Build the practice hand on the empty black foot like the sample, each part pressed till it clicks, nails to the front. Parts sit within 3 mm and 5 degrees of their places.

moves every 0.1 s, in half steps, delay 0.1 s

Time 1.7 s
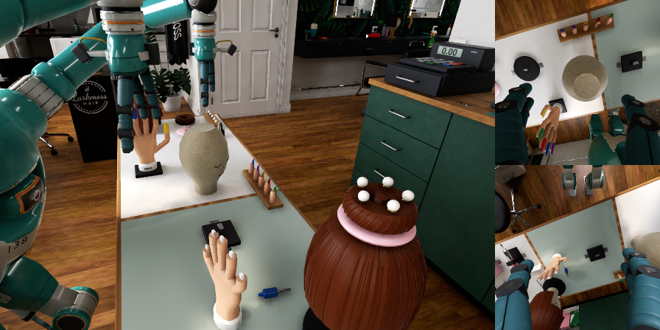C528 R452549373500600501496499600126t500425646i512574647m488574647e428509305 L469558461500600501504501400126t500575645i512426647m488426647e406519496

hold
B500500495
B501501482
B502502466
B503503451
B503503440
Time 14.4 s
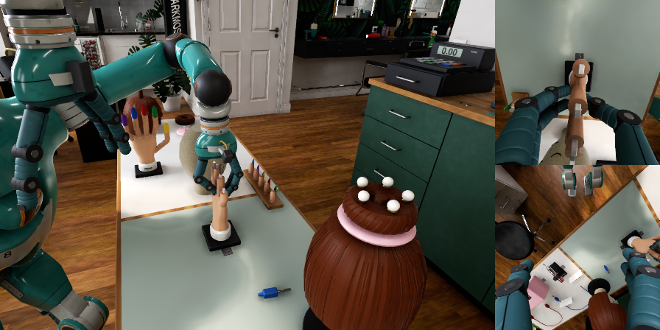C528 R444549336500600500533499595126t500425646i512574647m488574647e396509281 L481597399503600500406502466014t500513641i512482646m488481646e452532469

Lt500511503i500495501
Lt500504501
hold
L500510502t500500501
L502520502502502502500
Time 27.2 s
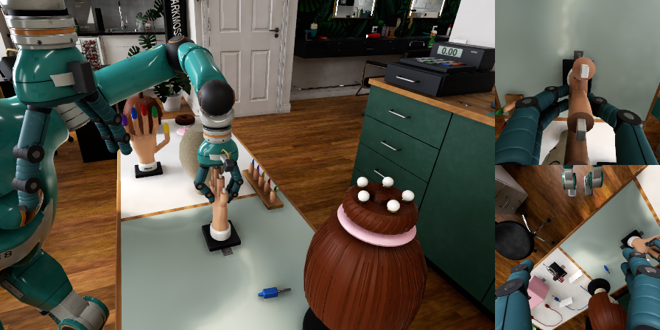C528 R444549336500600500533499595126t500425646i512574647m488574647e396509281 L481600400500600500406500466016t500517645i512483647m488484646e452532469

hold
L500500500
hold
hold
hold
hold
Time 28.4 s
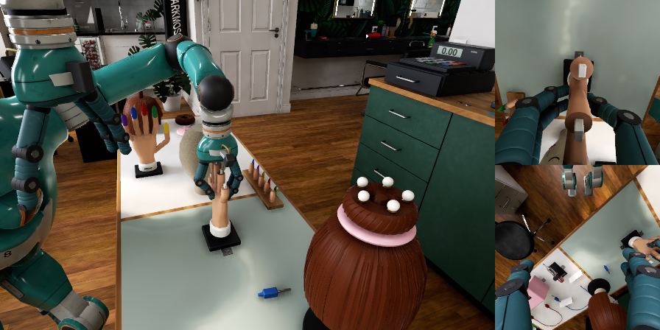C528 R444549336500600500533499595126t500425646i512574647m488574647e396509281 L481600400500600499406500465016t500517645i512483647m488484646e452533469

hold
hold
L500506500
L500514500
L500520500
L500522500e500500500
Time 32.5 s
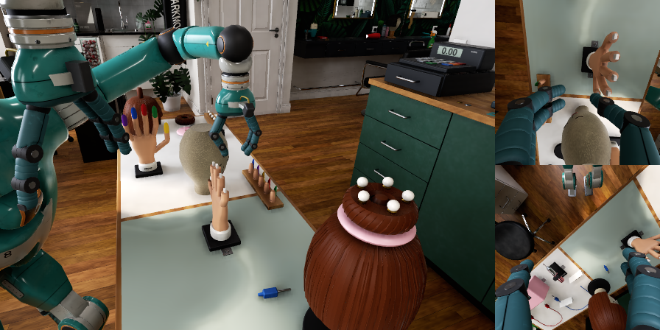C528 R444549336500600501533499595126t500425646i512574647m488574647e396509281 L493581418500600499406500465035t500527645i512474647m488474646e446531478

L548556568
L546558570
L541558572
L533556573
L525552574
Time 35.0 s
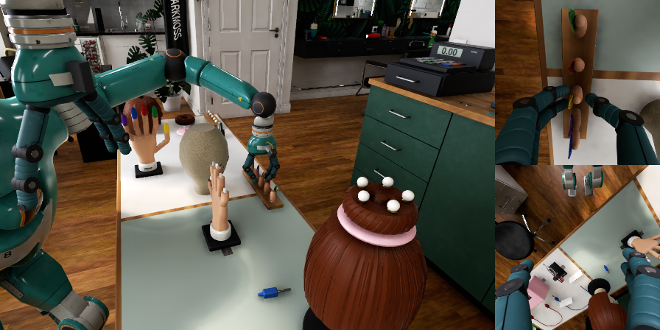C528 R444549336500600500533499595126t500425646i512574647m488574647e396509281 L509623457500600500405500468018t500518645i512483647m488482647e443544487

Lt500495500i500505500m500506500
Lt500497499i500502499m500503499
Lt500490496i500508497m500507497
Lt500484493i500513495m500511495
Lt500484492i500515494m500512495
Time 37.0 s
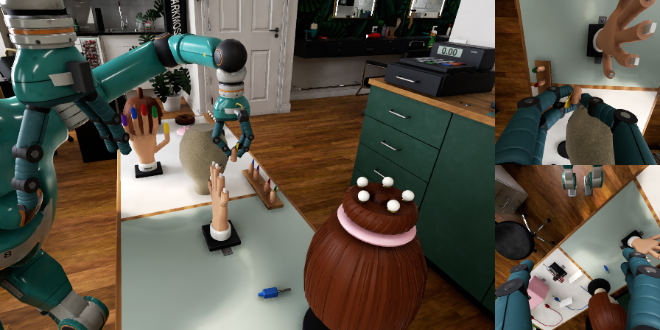C528 R444549336500600500533499595126t500425646i512574647m488574647e396509281 L485583426501600500406501467005t500511644i512485647m488493645e440533486

L443466455t500489495i500516493m500502499
L458492467
L476526481t500491496i500515494m500501500e500496498
L491552491t500492497i500513495m500499500
L498558498
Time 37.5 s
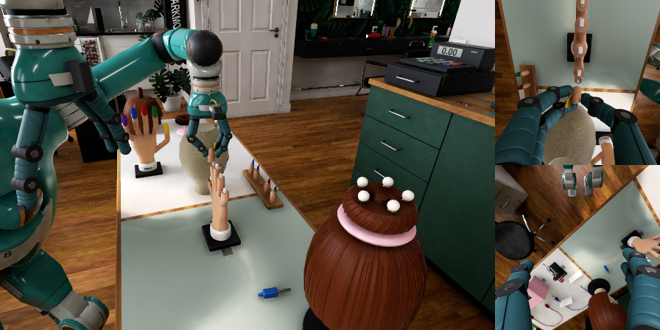C528 R444549336500600500533499595126t500425646i512574647m488574647e396509281 L475585418501600500406501467005t500512644i512485646m488493645e440531484

L500552500
L500530500
hold
L500500500
hold
hold
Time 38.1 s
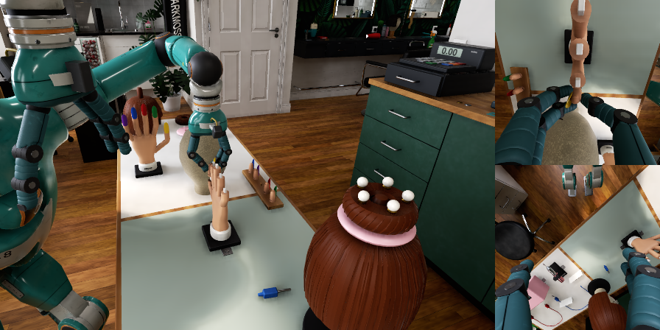C528 R444549336500600500533499595126t500425646i512574647m488574647e396509281 L475592418500600500406500467006t500512645i512485646m488492645e441533485

L498500500499496494500
L496500498497494490500
L496502498497496492500
L498506500t500490496i500515494m500501500
L500512502t500489495i500516493
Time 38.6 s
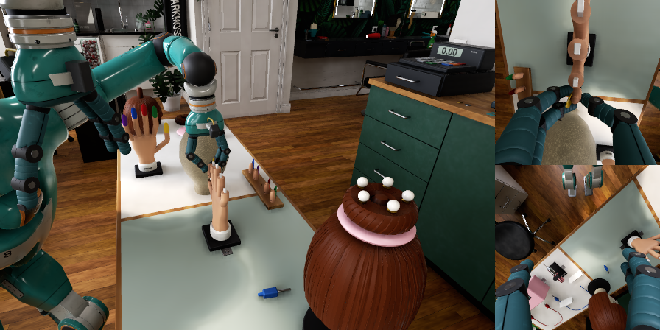C528 R444549336500600500533499595126t500425646i512574647m488574647e396509281 L474592417506600499407505464006t500512645i512485646m488492645e439533487

L500516500t500488495i500517493m500502500
L500520500
L500524500502500500500t500486494i500519492m500503499
L500528502t500484493i500520491m500505498
L500530502t500483492i500522490m500506498
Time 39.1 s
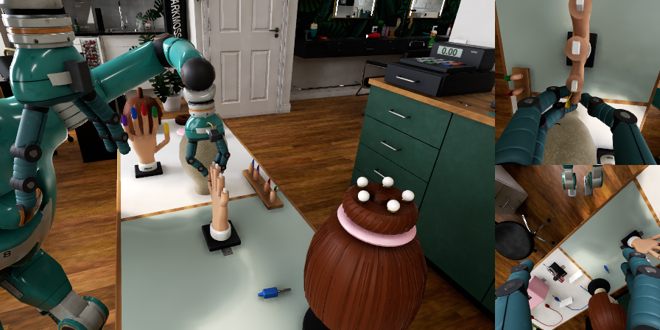C528 R443549336500600501533499595126t500425646i512574647m488574647e396509281 L474596417507600499407506464004t500511644i512486646m488493644e440534487

L500526502t500482491i500517493m500510495
L502526500
L502518500i500518494
L502510500
L502510500
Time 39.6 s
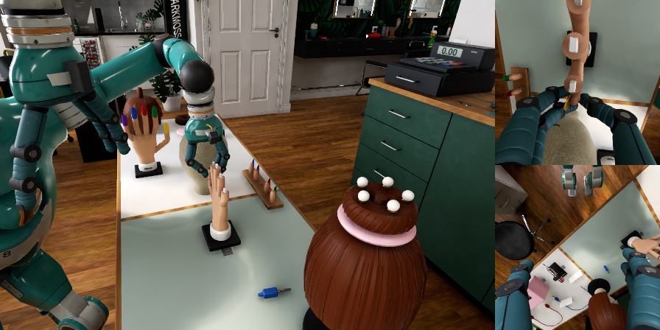C528 R443549336500600500533499595126t500425646i512574647m488574647e396509281 L474596417507600499407506464003t500510643i512485646m488494644e440534487

L502510500
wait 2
L502504502498498502500t500481490i500520492m500511495
L502500502496498500500
L500502502i500521492
L500506500t500480490
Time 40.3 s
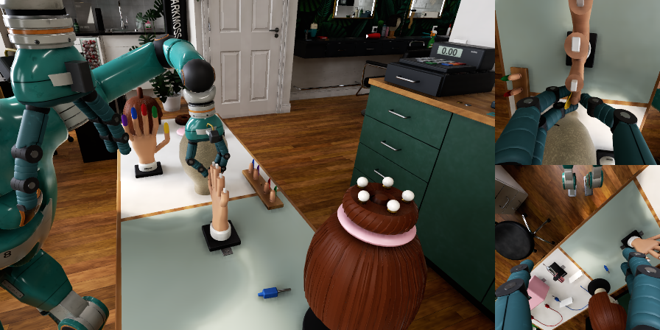C528 R444549336500600501533499595126t500425646i512574647m488574647e396509281 L474596417507600497407505464003t500510643i512485646m488494644e439535488

L502512500500500502500
L502516500
L502522502
L502528502
L502532502
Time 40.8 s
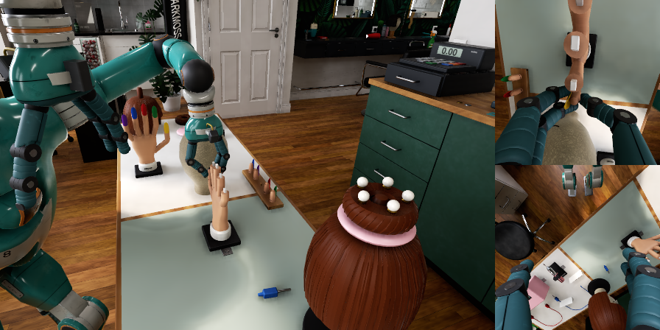C528 R443549336501600500533499595126t500425646i512574647m488574647e396509281 L474596417508600496407506464003t500510643i512485646m488495643e439535488

L502534502
L502534502
hold
L502524502
L502518502
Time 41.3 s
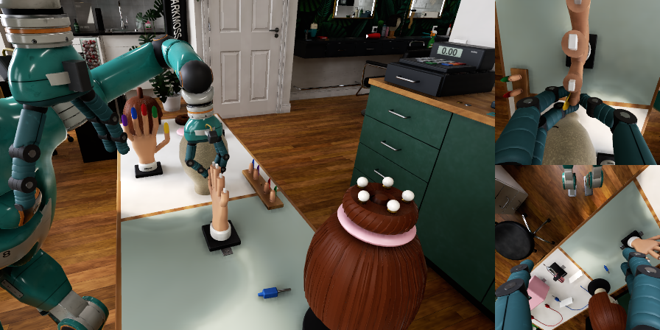C528 R443549336501600501533499595126t500425646i512574647m488574647e396509281 L474596417508600496407506464002t500509642i512484646m488496643e439535488

L504516502
hold
hold
L502506500
L500496500t500486494i500516495m500507497
L500496500t500495498i500506498m500503499
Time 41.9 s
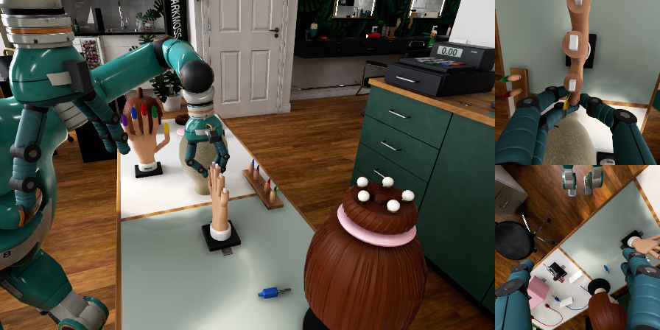C528 R443549336500600501533499595126t500425646i512574647m488574647e396509281 L474596417507600497407505464002t500509643i512484647m488496643e439535488

Lt500501500i500500499m500499500
Lt500502499i500499499m500498499
Lt500503499i500498499m500496499
Lt500503500i500498500m500496500
Li500498500
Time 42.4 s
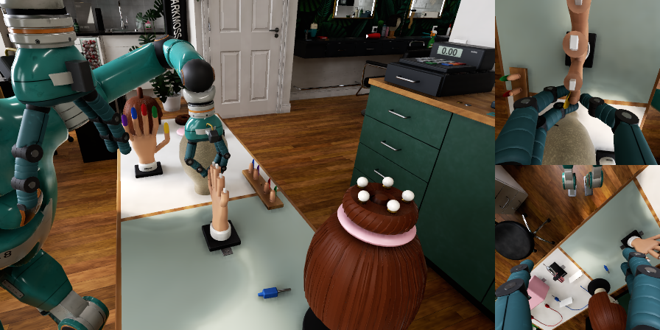C528 R444549336500600500533499595126t500425646i512574647m488574647e396509281 L473596418506600497407505464008t500512643i512481646m488494643e439535488

Lt500501500m500496501
L500496498t500504501i500497500m500490502
L500476500t500511502i500494500m500481503e496488498
L502454500t500511502i500495500m500479503
L502436500t500509501
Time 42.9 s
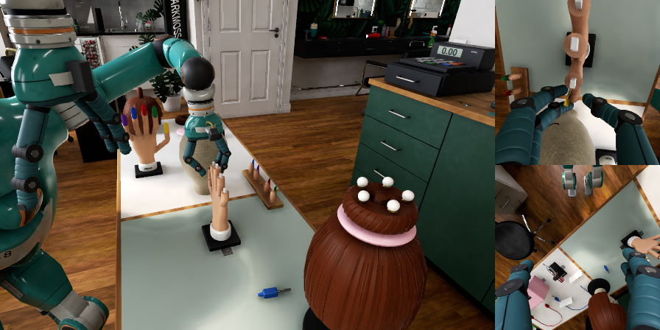C528 R444549336500600500533499595126t500425646i512574647m488574647e396509281 L474592417506600497407505464025t500520645i512476647m488480645e438533488

L506434503m500496501
L525452511m500502500
L546480520502502502500
L563510528501502504500
L573532531
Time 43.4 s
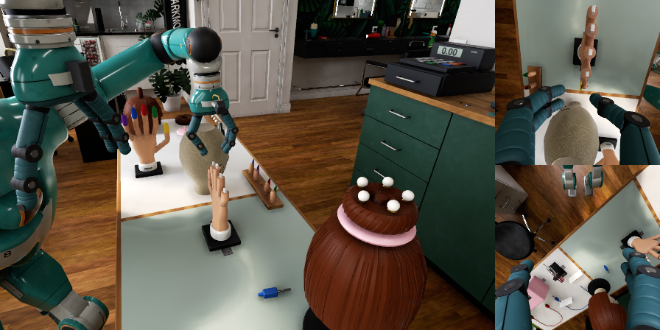C528 R444549336500600500533499595126t500425646i512574647m488574647e396509281 L481580420505600497407504464036t500527645i512474647m488473647e440532486

L569546531502502502500
L559550528e516508488
L556552523502502500500e516506486
L556552523502502500500
L555554525
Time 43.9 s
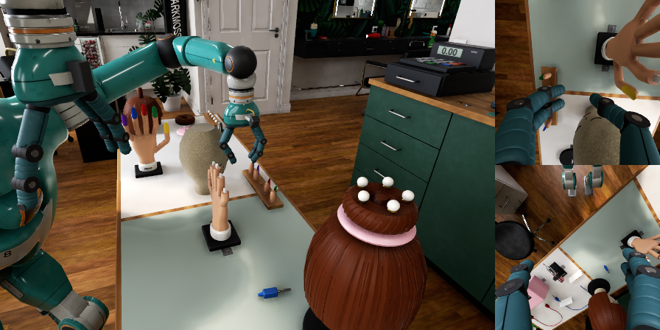C528 R444549336500600500533499595126t500425646i512574647m488574647e396509281 L498593428502600498406502466036t500527645i512474647m488473647e444535482

L555554525502500502500
L555552525502502502500
L556552523
L548546520
L536536517502500500500
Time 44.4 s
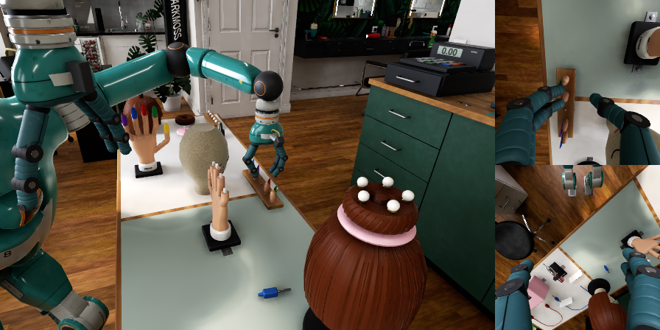C528 R444549336500600500533499595126t500425646i512574647m488574647e396509281 L513607434500600499406500467036t500527645i512474647m488473647e451540476

L519518508
L506506503500500500500
L500500500
hold
L500502500t500497500i500503500m500504500
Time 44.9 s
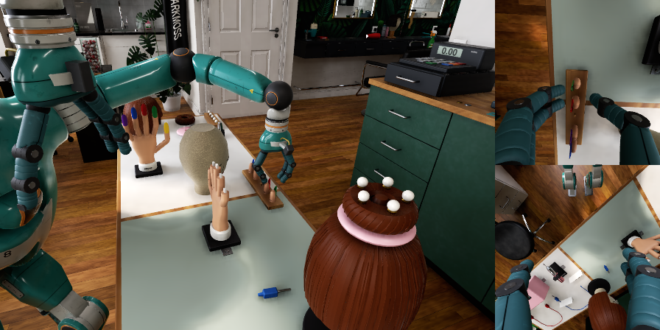C528 R444549336500600500533499595126t500425646i512574647m488574647e396509281 L517611436500600500406500467036t500527645i512474647m488473647e453542474

L502516500t500496499i500504499m500504499
L502532500500502500500t500498500i500503500m500503500
L502540500t500498500i500502500m500502500
L500542500t500492498i500506499m500506499
L500538500500500498500t500499500i500501500m500501500e507508495
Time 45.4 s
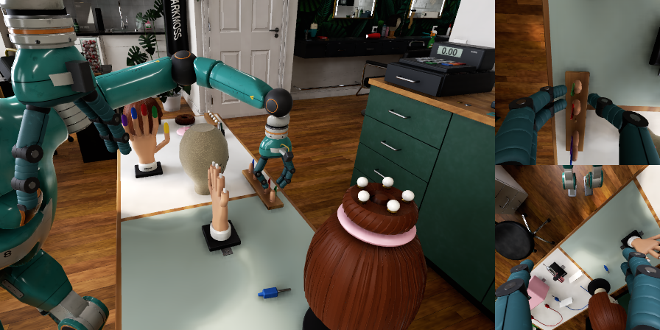C528 R444549336500600500533499595126t500425646i512574647m488574647e396509281 L517618436500600500405500468028t500523645i512478646m488477646e454545474

L500532500t500493498i500506498m500506498e505502495
L500518498t500503502i500499501m500499501e502504498
Lt500496499i500504499m500504499
Lt500503501i500498501m500498501
Lt500498501i500502501m500502501
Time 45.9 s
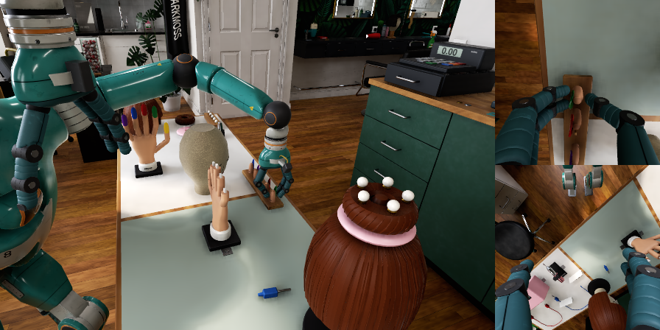C528 R444549336500600500533499595126t500425646i512574647m488574647e396509281 L517623436500600500405500468019t500518644i512482646m488482646e454546473

Lt500498501i500503501m500503501
hold
Lt500496500i500505500m500505500
Lt500496500i500505500m500505500
Lt500495499i500504499m500504499
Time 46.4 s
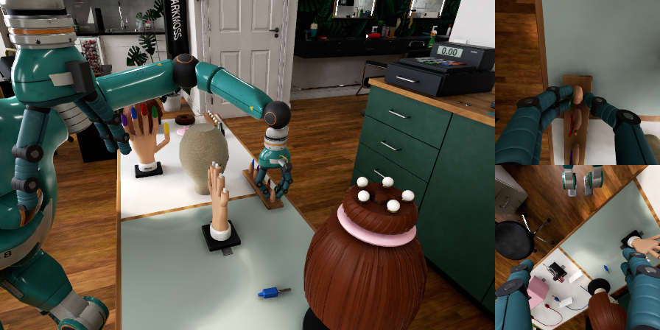C528 R444549336500600500533499595126t500425646i512574647m488574647e396509281 L517623436501600500405500468012t500515645i512485647m488486647e454546473

Lt500489495i500510496m500508496
Lt500484492i500514494m500511495
L500498500
L500482500t500488495i500513495m500507498
L500464500
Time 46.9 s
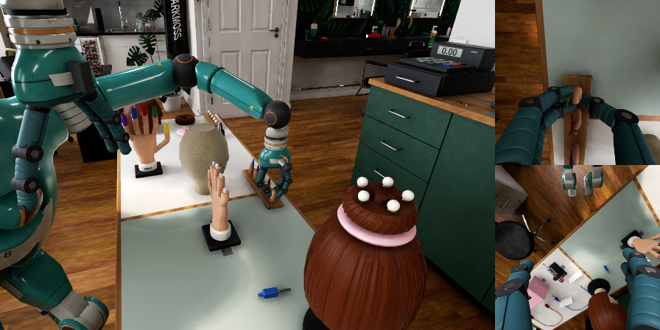C528 R444549336500600500533499595126t500425646i512574647m488574647e396509281 L517622436501600500405500468006t500512644i512486647m488491645e454545473

L496450500m500505498
L491442495
L476438485
L459436473
L446434465
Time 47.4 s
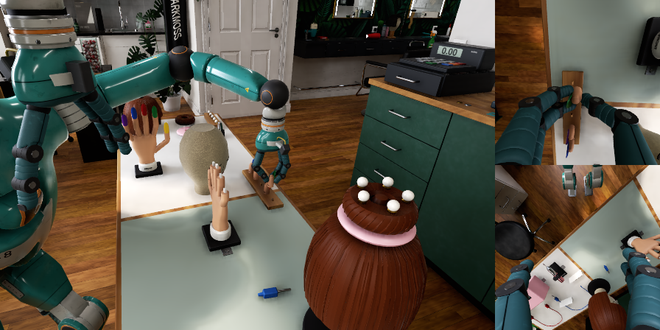C528 R444549336500600500533499595126t500425646i512574647m488574647e396509281 L512606433501600500405501468006t500512644i512486647m488491645e450539476

L440432460e483470510
L440430460t500487494i500515494e483468506
L440428460500498502500t500488495i500514494m500505498
L440428462t500487495i500515494
L440430460t500485493i500516493m500507497
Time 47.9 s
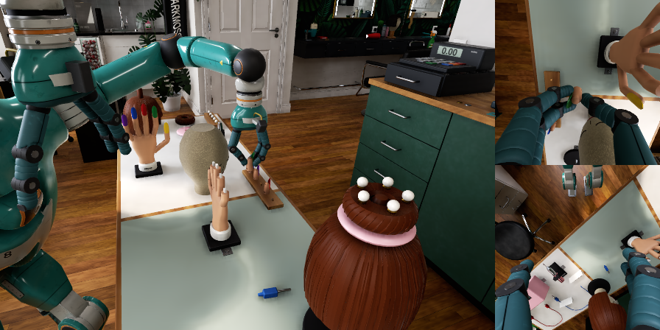C528 R444549336500600501533499595126t500425646i512574647m488574647e396509281 L496587422501600500406501467006t500512644i512486647m488491645e446532479

L437436458t500486494i500515494m500506498
L435442456t500489495i500514494m500504498
L438458460
L448478465m500504499
L468506478500500502500m500504499e499490496
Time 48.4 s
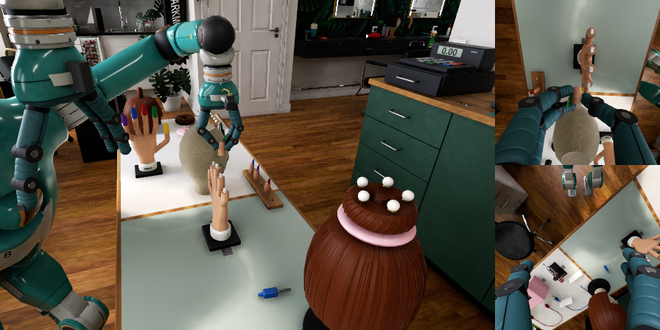C528 R444549336500600500533499595126t500425646i512574647m488574647e396509281 L479574412501600500406501467006t500512644i512486647m488491645e444527477

L485524490
L494520497
hold
Lt500490496i500513495
hold
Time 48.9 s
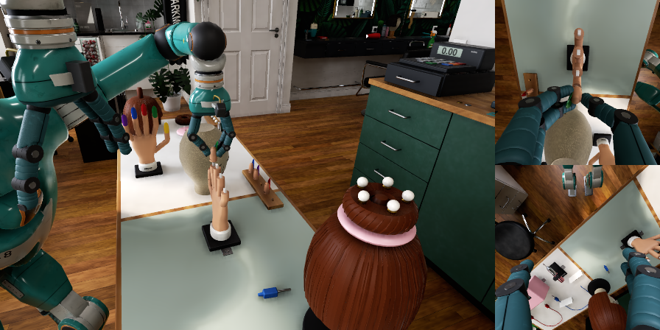C528 R444549336500600500533499595126t500425646i512574647m488574647e396509281 L477577410500600500406500467006t500512644i512486647m488491645e444527477

hold
L500502500499498494500t500490496m500503499
L498502500498494488500
L496502500497496490500t500491496
L498506500t500489495i500513494m500504498
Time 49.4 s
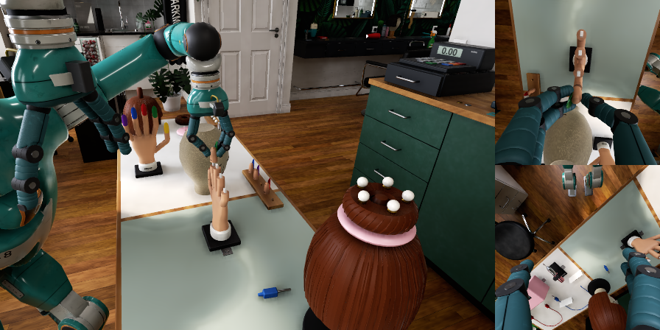C528 R444549336500600500533499595126t500425646i512574647m488574647e396509281 L477577410506600499407506465007t500513645i512486647m488491645e443527479

L500512500t500488495i500514494m500505498
L500518500i500515493
L500520500t500487495
L500524502t500485494i500517493m500506498
L502528502t500484492i500519492m500507497
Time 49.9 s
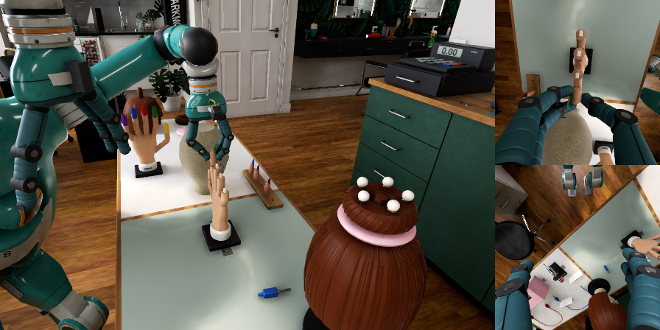C528 R443549336500600501533499595126t500425646i512574647m488574647e396509281 L477580410507600498407506465005t500511644i512486646m488492645e443528480

L502530502t500483491i500521491m500508497
L502526502t500483491i500518493m500511495
L502526502t500483492
L504518500
L504510500
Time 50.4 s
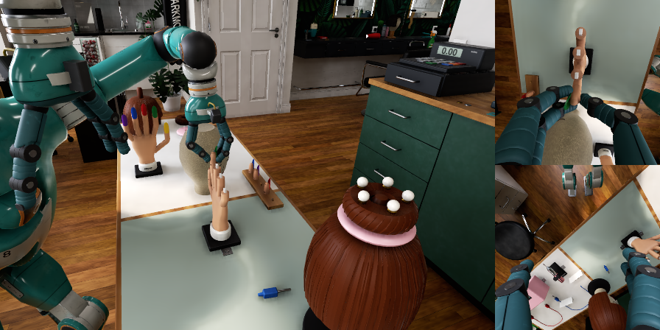C528 R443549336500600501533499595126t500425646i512574647m488574647e396509281 L477581410508600498407506465004t500510643i512485646m488493644e443529480

hold
L502510500
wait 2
L502504500
L500498498t500487495i500514496m500507497
L500496498t500496498i500505499m500502499
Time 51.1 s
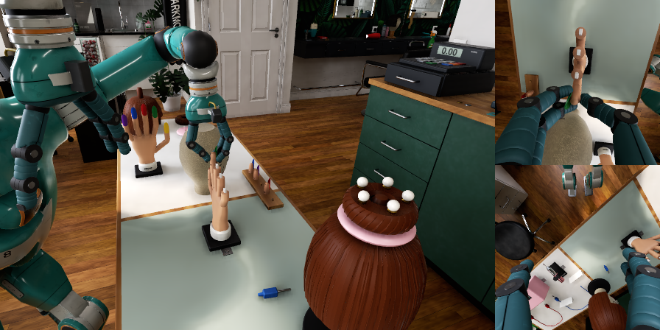C528 R444549336500600500533499595126t500425646i512574647m488574647e396509281 L477581410507600498407506465004t500511644i512485647m488493644e443529480

Lt500501500i500500499m500499500
Lt500502499i500498499m500498499
Lt500503499i500497499m500497499
Lt500503500m500497500
Lt500502500i500498500m500497500
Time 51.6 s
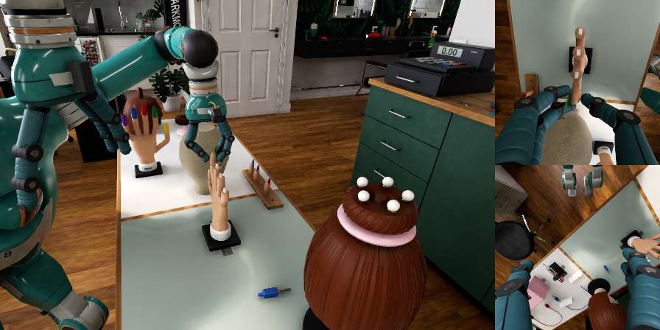C528 R444549336500600500533499595126t500425646i512574647m488574647e396509281 L476581410506600499407506465012t500515643i512481646m488490644e443529480

hold
L502494498t500504500i500496500m500491501
L502476498t500510501i500492500m500483502
L502454500t500510502i500494500m500481502
L505442507m500490501
L514444516t500504501m500498501e492484497
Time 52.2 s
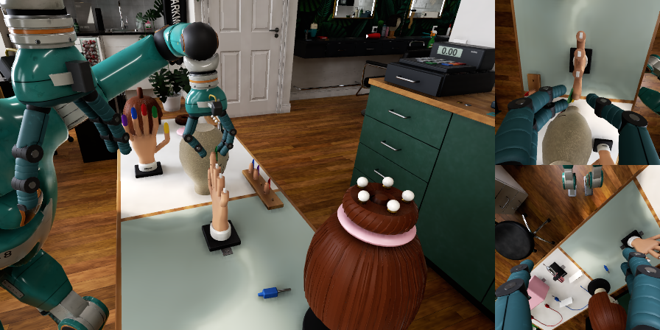C528 R444549336500600500533499595126t500425646i512574647m488574647e396509281 L477572410507600499407506465034t500525645i512474646m488472646e443527479

L532466534500500502500e494492501
L548490548502502502500e495504509
L554522553502502502500
L548544548502500502500
L543556544502500502500
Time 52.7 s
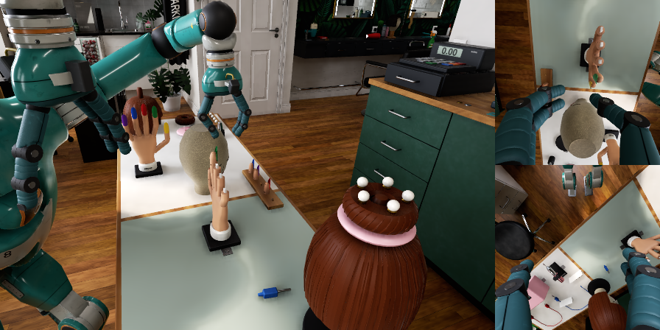C528 R444549336500600500533499595126t500425646i512574647m488574647e396509281 L487571421505600499406504466035t500527645i512474646m488474647e442528481

L539560541
L537560539500500502500
L537560539
L539560539500502500500
L537560539502502500500
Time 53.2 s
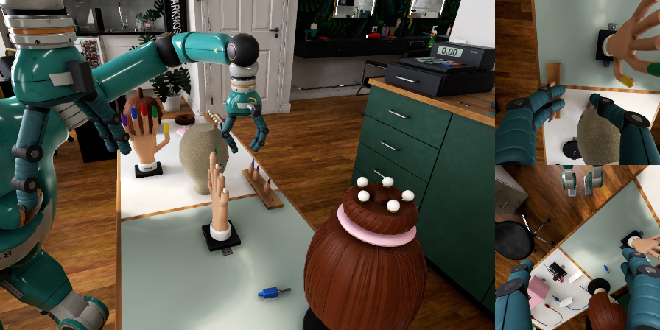C528 R444549336500600500533499595126t500425646i512574647m488574647e396509281 L498587432502600499406502466035t500527645i512474646m488474647e442534484

L537560539
L538560537500500502500
L538560537500500502500e513514492
L538560537e513512490
L532550534502502500500
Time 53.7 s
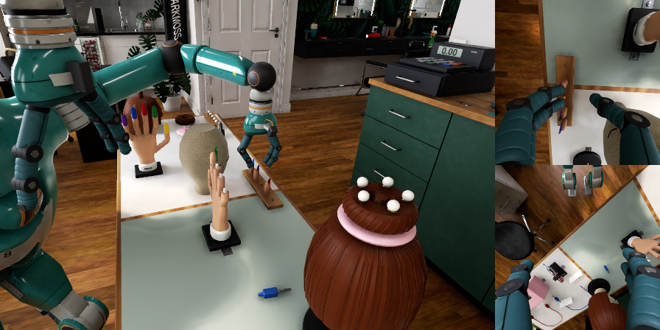C528 R444549336500600500533499595126t500425646i512574647m488574647e396509281 L509604442500600500406500467035t500527645i512474646m488474647e446539482

L525540527
L514522514500500500500
L505508505
L500500500
hold
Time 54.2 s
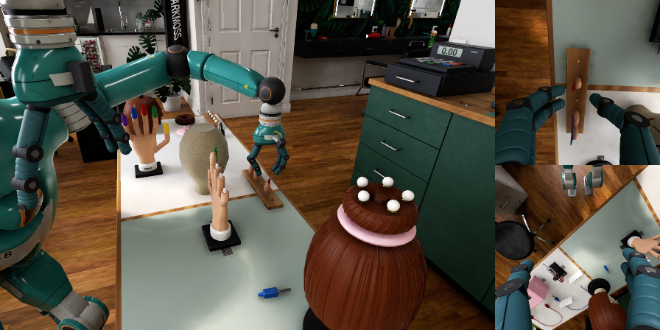C528 R444549336500600500533499595126t500425646i512574647m488574647e396509281 L513611447500600500406500467035t500527645i512474646m488474647e447541481

hold
hold
L498516498t500499500i500501500m500502500
L499534496t500493498i500505499m500506498
L499542496t500496500i500504500m500505500
L500542496t500499500i500501500m500501500
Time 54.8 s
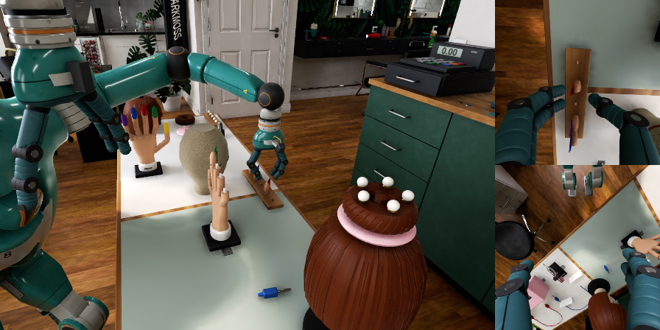C528 R444549336500600500533499595126t500425646i512574647m488574647e396509281 L513617446500600500406500467027t500522644i512477646m488478646e448543481

L500538498t500494499i500505499m500506499
L500534500t500499500i500501500m500501500
L500520500t500492498i500506499m500507499
Lt500502501i500500501m500499501
Lt500496499i500503499m500503499
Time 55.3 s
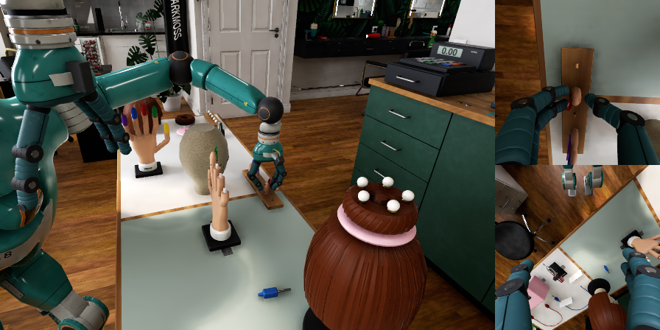C528 R444549336500600500533499595126t500425646i512574647m488574647e396509281 L513624446500600500406500467020t500518644i512481646m488482646e449545480

Lt500500502i500501501m500502501
Lt500498502i500503501m500503501
Lt500498501m500503501
Lt500495500i500504500m500505500
Lt500496500i500505500
Lt500496499i500503499m500503499
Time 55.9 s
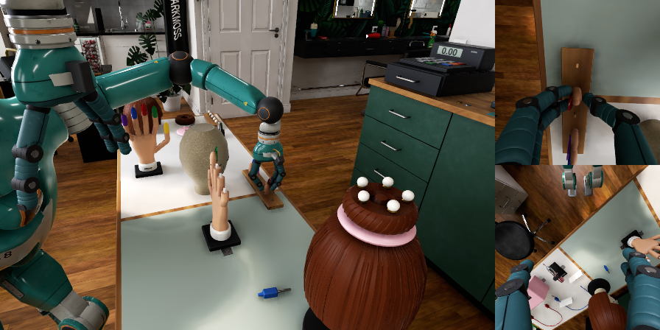C528 R444549336500600500533499595126t500425646i512574647m488574647e396509281 L513623446500600500406500467012t500514646i512485647m488486647e449545480

Lt500490495i500507497m500508496
Lt500484492i500511495m500512495
L500498500t500489495i500508497m500508497
L500482500500502500500t500489495i500509497m500509497
L500462500i500510496m500510496
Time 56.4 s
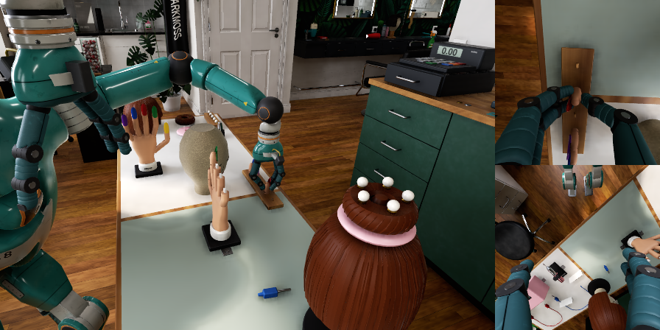C528 R444549336500600500533499595126t500425646i512574647m488574647e396509281 L513623446500600500405500467008t500512644i512486646m488488646e449544480

L497446496t500488495
L494438487e492472499
L484432468e492470497
L472428448
L467426437
